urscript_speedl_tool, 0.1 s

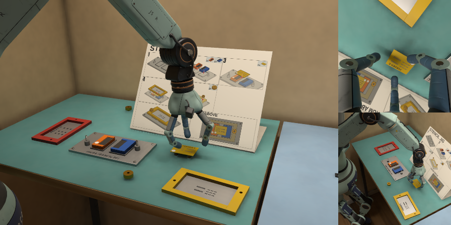R 48 412 794, 11 99 -5, -90 12 41, 64, tips 0 -44 145, 33 19 140, -33 19 140. Base. Camera 457, -1 38 93, 100 2 0

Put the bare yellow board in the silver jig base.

speedl(in_tool([0.001, -0.005, 0.011, 0.00, 0.00, 0.00]), a=5)
rq_move(160)
set_thumb([0.000, 0.019, 0.026])
set_index([-0.057, -0.034, -0.029])
set_middle([0.057, -0.034, -0.029])
set_base([0.000, 0.000, 0.00])
